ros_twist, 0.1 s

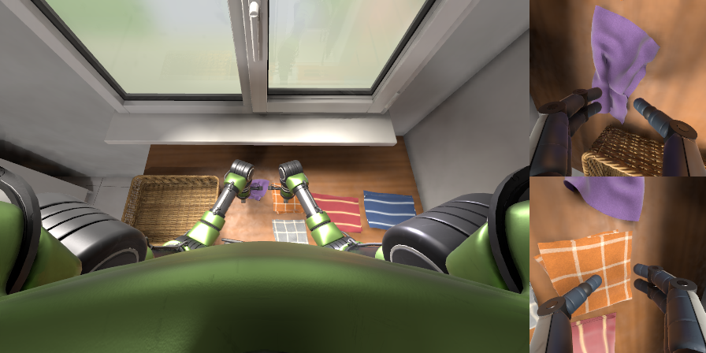R 386 -106 79, 30 1 -95, 95 0 30, 44, tips 0 -31 145, 12 30 147, -12 30 146. L 384 94 87, 30 7 -95, -95 3 -30, 44, tips 0 31 146, 12 -30 147, -12 -30 147. Base. Head 0 69. Camera 94 -15 1016, 36 1 -93, 0 -100 -1

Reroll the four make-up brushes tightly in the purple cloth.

right_twist: {linear: {x: -0.010, y: 0.019, z: 0.003}, angular: {x: -0.02, y: -0.01, z: 0.00}}
right_gripper: {position: 0.044}
right_thumb: {thumb_x: 0.000, thumb_y: 0.000, thumb_z: 0.000}
right_index: {index_x: 0.000, index_y: 0.000, index_z: 0.000}
right_middle: {middle_x: 0.000, middle_y: 0.000, middle_z: 0.000}
left_twist: {linear: {x: -0.007, y: 0.020, z: 0.001}, angular: {x: -0.03, y: -0.02, z: 0.00}}
left_gripper: {position: 0.044}
left_thumb: {thumb_x: 0.000, thumb_y: 0.000, thumb_z: 0.000}
left_index: {index_x: 0.000, index_y: 0.000, index_z: 0.000}
left_middle: {middle_x: 0.000, middle_y: 0.000, middle_z: 0.000}
cmd_vel: {linear: {x: -0.082, y: 0.198}, angular: {z: 0.00}}
head: {pan: 0.00, tilt: 0.00}
